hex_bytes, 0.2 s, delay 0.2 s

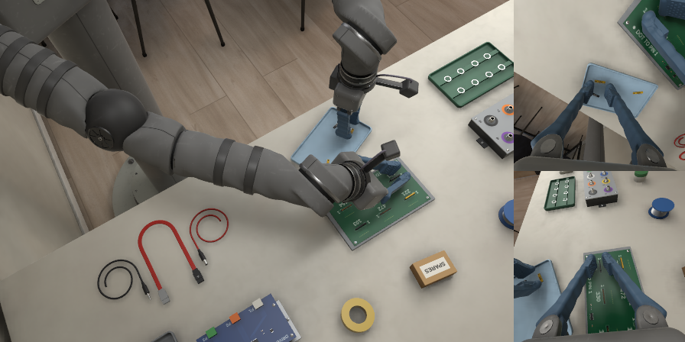R 207 783 378, 67 64 37, 50 -3 -86, 12. L 123 781 495, -1 100 0, -48 -1 -88, 23. Camera 811, -8 89 45, 100 9 0

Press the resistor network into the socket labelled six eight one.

80E7C67FE800800800E73800800800800800800D08
